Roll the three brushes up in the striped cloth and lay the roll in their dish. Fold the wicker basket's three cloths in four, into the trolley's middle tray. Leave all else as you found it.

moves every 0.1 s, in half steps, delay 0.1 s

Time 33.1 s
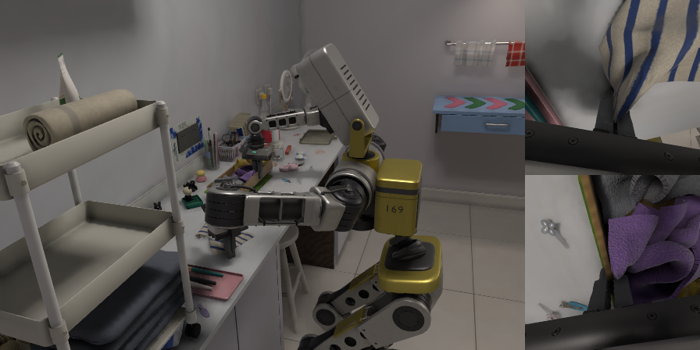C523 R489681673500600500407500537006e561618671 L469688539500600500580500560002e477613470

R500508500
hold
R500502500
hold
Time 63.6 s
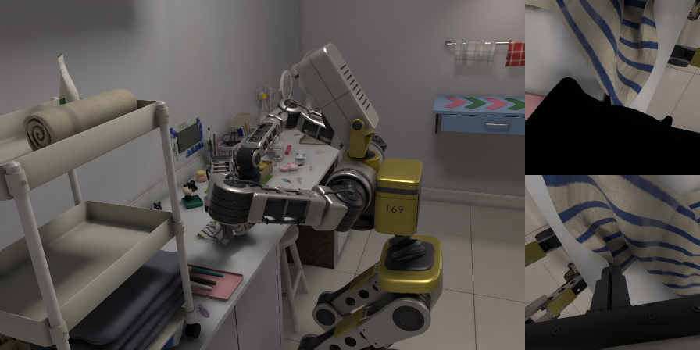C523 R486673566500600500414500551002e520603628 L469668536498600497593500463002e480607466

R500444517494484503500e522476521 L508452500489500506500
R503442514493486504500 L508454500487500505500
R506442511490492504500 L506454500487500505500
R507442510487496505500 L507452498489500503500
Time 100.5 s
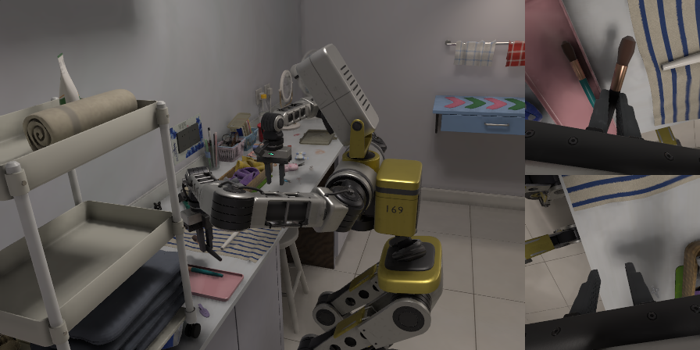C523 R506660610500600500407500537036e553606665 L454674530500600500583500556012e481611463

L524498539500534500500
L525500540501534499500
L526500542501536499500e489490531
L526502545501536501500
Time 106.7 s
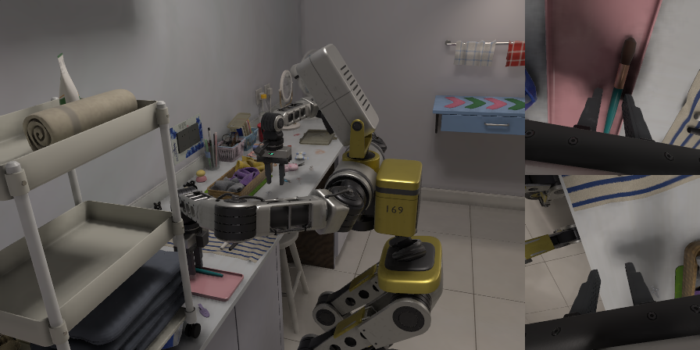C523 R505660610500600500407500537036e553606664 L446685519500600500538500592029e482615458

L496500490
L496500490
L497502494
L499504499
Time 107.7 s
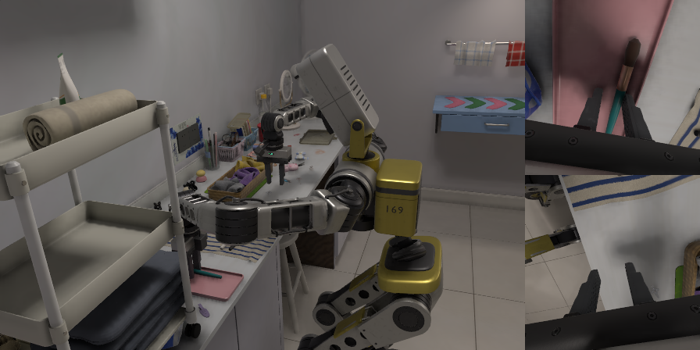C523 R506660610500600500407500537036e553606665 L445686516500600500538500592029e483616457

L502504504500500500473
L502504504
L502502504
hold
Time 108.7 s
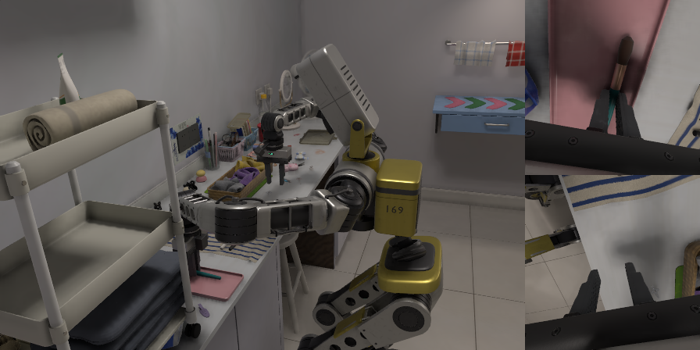C523 R506660610500600500407500537036e553606665 L445686517500600500538500592011e483616458

L500468503e504484498
L506456511500510500500e504478501
L513458521500522500500e500480508
L516470529500530500500
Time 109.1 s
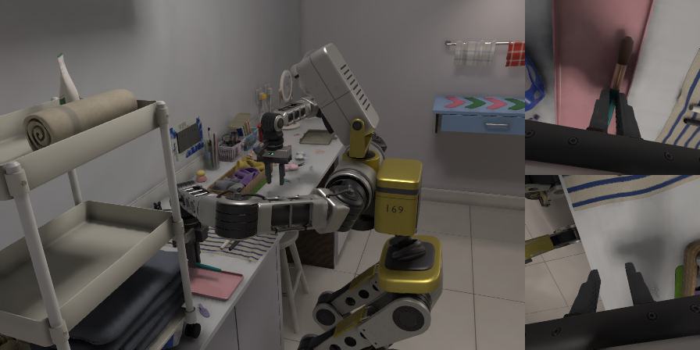C523 R506660610500600500407500537036e553606665 L446679519500600500543500590011e483613458

L519484532500534500500
L519494535500536500500
L519496535500536500500
L519494535500534500500
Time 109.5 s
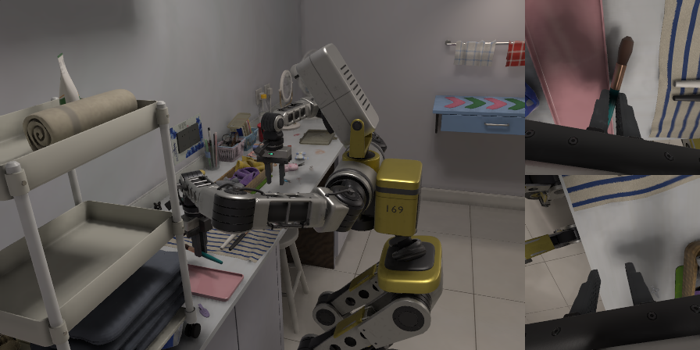C523 R506660610500600500407500537036e553606665 L450676526500600500565500576011e482611461

L519494535501534499500
L521494533501536499500
L519494532500536500500e492490523
L519496535500534500500e492488526
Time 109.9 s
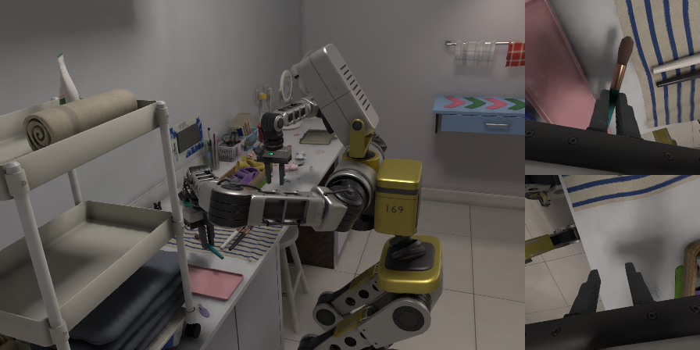C523 R505660610500600500407500537036e553606665 L455674534501600500583499555011e479611466

L521496536501534501500
L522498538501534501500
L521500539500536500500
L521502542500536500500
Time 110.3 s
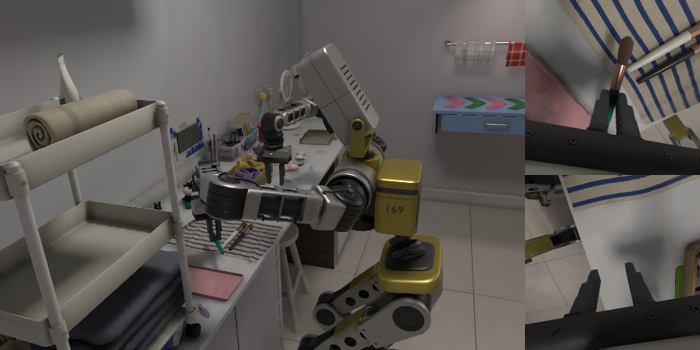C523 R506660610500600500407500537036e553606665 L459674542500600501595500531011e477609472

L522502543500534500500
L525502543500534500500
L524504542500534500500e492494540
L522504543500534500500
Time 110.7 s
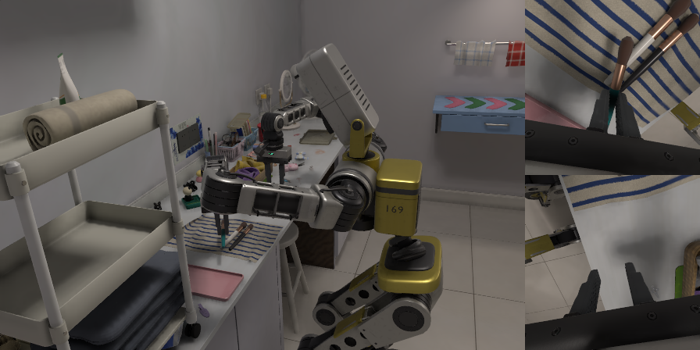C523 R505660610500600500407500537036e553606665 L464674552500600500600500505011e475609480

L524504545500536500500
L524504545501536501500
L522506543501534501500
L522514541501532499500
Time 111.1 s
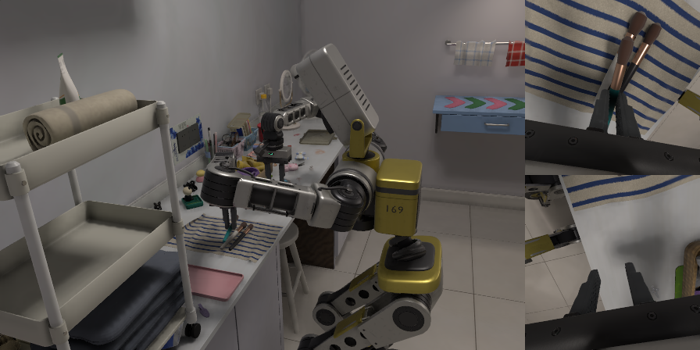C523 R505660610500600500407500537036e553606664 L469675562500600500597500477011e473609489

L521526536500530500500
L512532522500518500500
L503534508500506500500e497510511
L500522500
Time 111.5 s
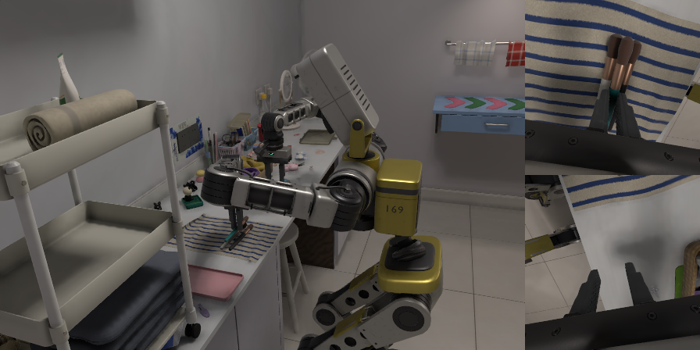C523 R506660610500600500407500537036e553606664 L473681568500600500592500461011e472612497

hold
hold
L499500499
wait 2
L500504500
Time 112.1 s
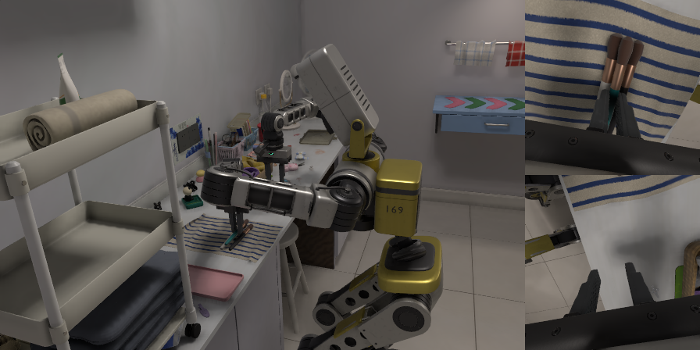C523 R505660610500600500407500537036e553606665 L473683568500600500592500461011e472612497

L500506500500500500510
L500504500500500500509
hold
hold
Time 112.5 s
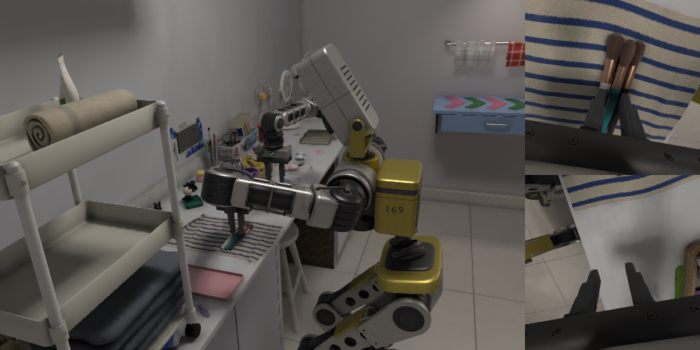C523 R506660610500600500407500537036e553606665 L473684568500600500592500461020e472613497

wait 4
R500504492 L500488500
R501508482 L501476499
R501512470500502500500 L503464494
R499516463500502500497 L505460486500500500503
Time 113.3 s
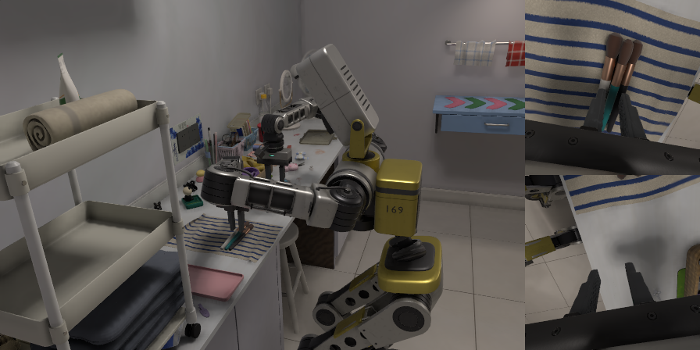C523 R506662607500600500407500537036e551606664 L473680568500600500592500461020e472612497

R499518460500502500500 L512472470499502499500
R501518462500502500500 L516486457
R501516462500502500500 L517494453
R501516462500502500500 L519498451500500500503e509492453
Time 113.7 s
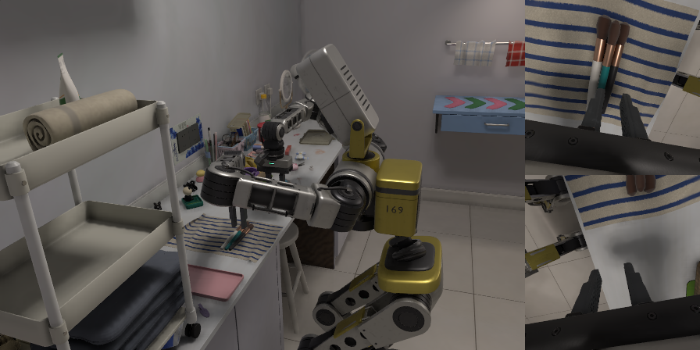C523 R506665599500600500408500538033e545606660 L476675560500600500592500460023e473609490

R499516460499502501500 L519500451
R499518460499502501497e471494475 L520500450500502500500
R499518460500502500497 L517500450
R501518462500502500500 L517498450500502500503
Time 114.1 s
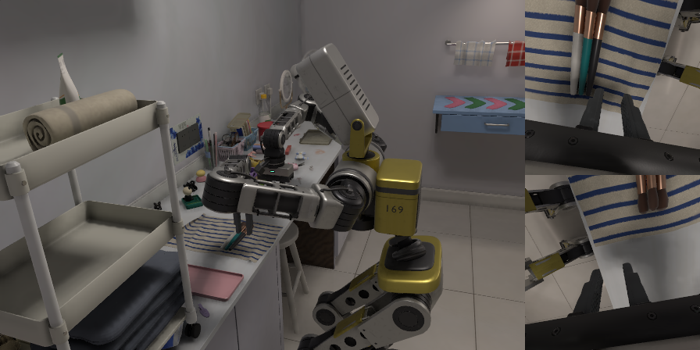C523 R506669590500600500408500540030e538605655 L480674549500600500591500459026e475608480

R501520462500502500500 L519500451
R501522465500502500500 L519502451
R499528475 L517510456
R500534483 L515518464
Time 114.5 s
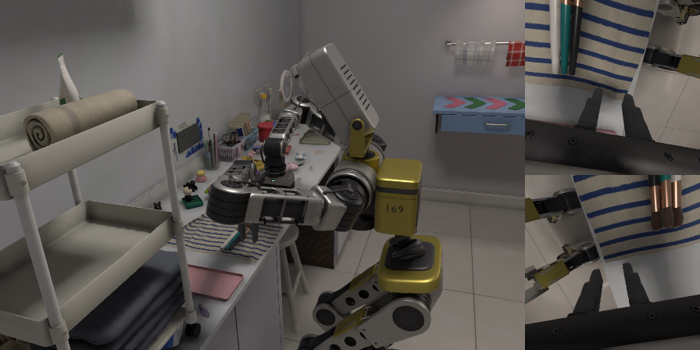C523 R506674582500600500409500541030e532606649 L484675539500600500591500458029e479609468

R500530492 L509524479
R500522497500502500500 L505526491
R500512500 L501516499
hold
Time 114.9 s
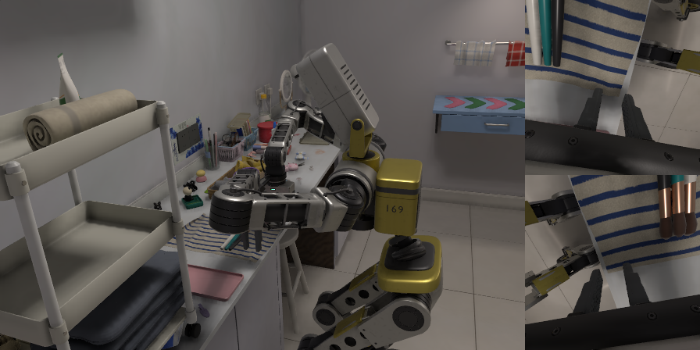C523 R506680580500600500409500542030e529609647 L486680535500600500591500459029e480612464

L500500500500502500500
R500500500
hold
hold
R500504500 L500504503
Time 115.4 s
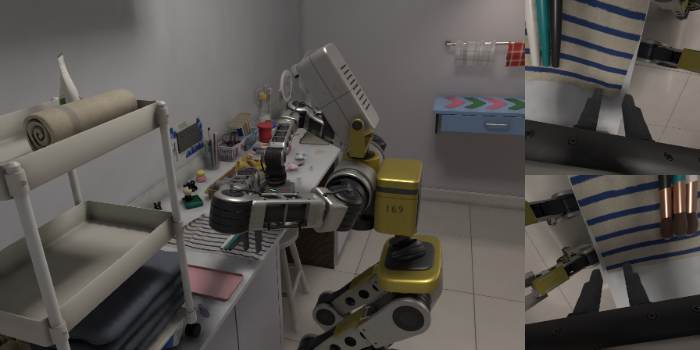C523 R506680580500600500409500542030e528609647 L486680535500600500591500458029e480613464

R500510500 L500510503
R500518500 L500518500
R501522501e497506497 L501522499
R501522501e499506501 L501522499e497502506
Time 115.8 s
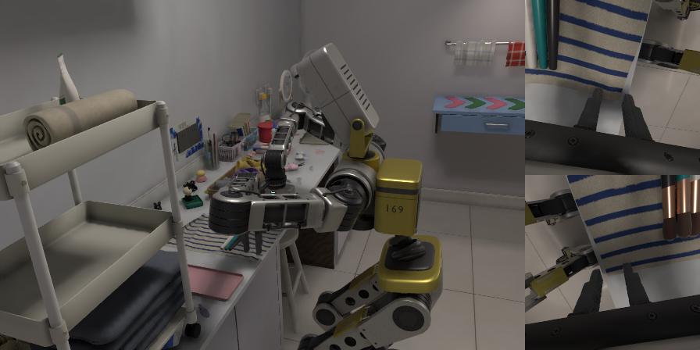C523 R506683580500600500409500542030e528610647 L486683535500600500591500458029e479614464

R499522501e497510503 L501522499
R499518501e497506500 L500518500500498500500
R500512500 L500512500
R500506500 L500506500
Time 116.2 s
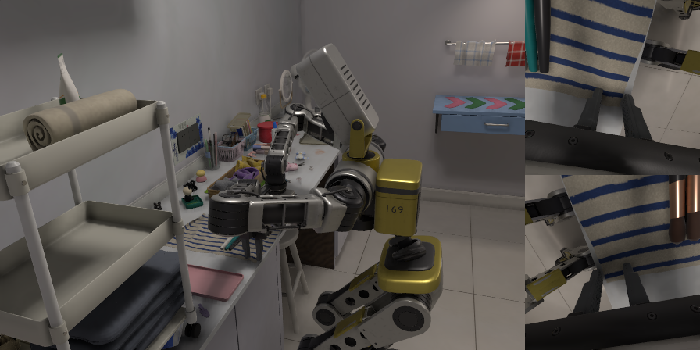C523 R506687580500600500409500542030e527612646 L486687535500600500591500458029e479615465

hold
hold
hold
R500502500499498501500
L500502500500502500500
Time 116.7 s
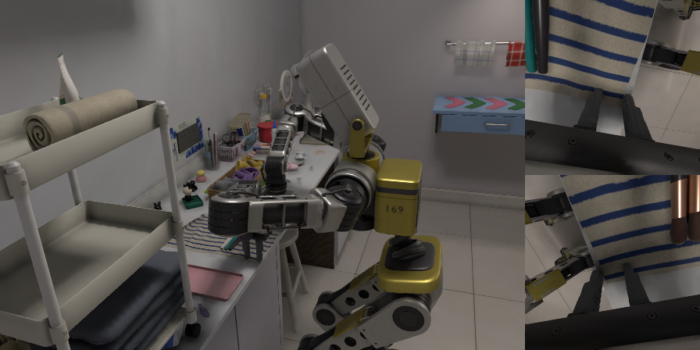C523 R506688580500600500409500542030e527612646 L486688535500600500591500459029e479615465

R500504500500500500494 L499502501500502500495
hold
R500504500
R500504500499500499500 L500502500
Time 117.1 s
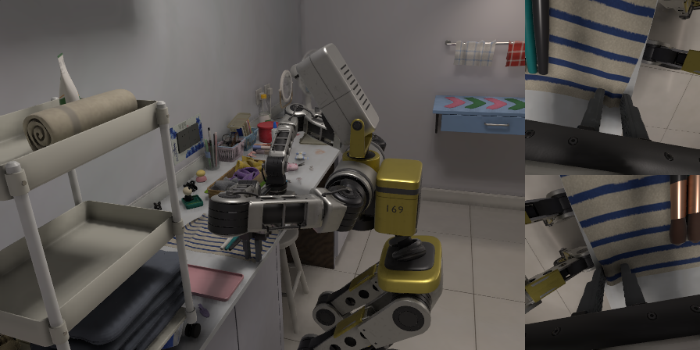C523 R506688580499600500409499542024e527612646 L486688535500600500591500458024e478615465

R499504501499500499495 L499504501500500500495
L499502501
hold
hold
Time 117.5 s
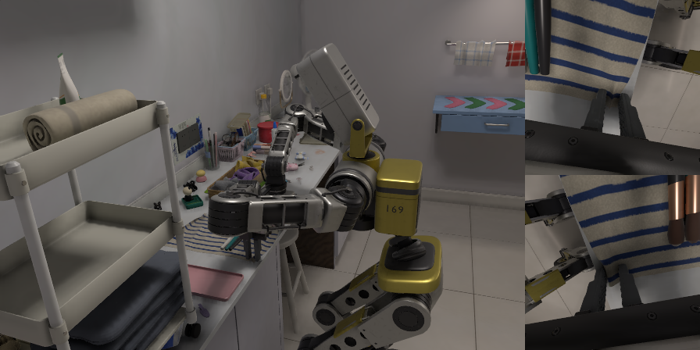C523 R505688581500600500409500541019e527612647 L486688535500600500591500458019e478615465

R499506501500500500494 L497502500500500500494
hold
R500504500
hold
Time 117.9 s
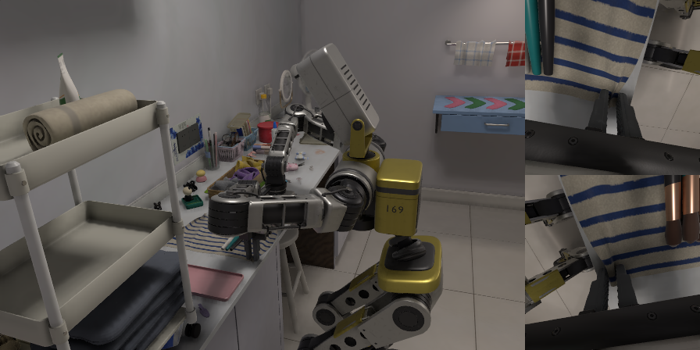C523 R505688581499600500409499541013e527612647 L486688535500600500591500458013e478615465

R499504501499500499494 L499502501500500500494
R497504503499500499494 L496502502500500500494
R497506503 L496502502500500500495
hold
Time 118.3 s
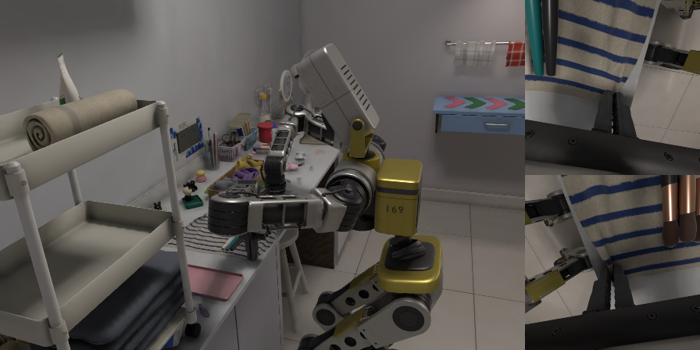C523 R505688581500600499409500541007e527613647 L485688535500600500591500458004e478615465

R499504501
hold
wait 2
R497498500 L497494503
R496490502 L494488503
